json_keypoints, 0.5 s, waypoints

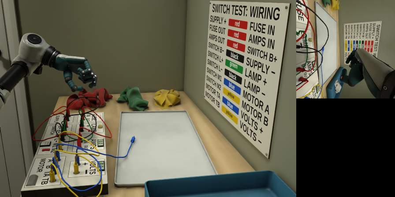R 395 -514 216, -13 -72 -69, 96 -26 9, 10, tips 18 29 107, 18 65 108, 6 43 74, -10 40 66, -22 39 60. Base. Camera -283 -1230 503, 78 55 -31, 57 -82 0
{"arm": {"points": [409.8, -427.7, 297.8, 380.2, -509.8, 214.1, 409.2, -517.6, 216.9], "thumb": [17.7, 29.3, 106.6], "index": [17.6, 65.3, 107.7], "middle": [6.0, 43.4, 74.1], "ring": [-9.7, 40.5, 65.8], "little": [-21.7, 38.7, 59.9]}, "base": [0.0, 0.0, 0.000]}

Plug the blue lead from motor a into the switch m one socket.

{"arm": {"points": [409.6, -428.1, 297.6, 380.1, -510.2, 213.8, 409.0, -517.9, 216.6], "thumb": [17.7, 29.2, 106.6], "index": [17.5, 64.9, 107.7], "middle": [5.9, 43.5, 74.3], "little": [-21.5, 38.6, 59.9]}, "base": [39.0, 7.2, 0.000]}
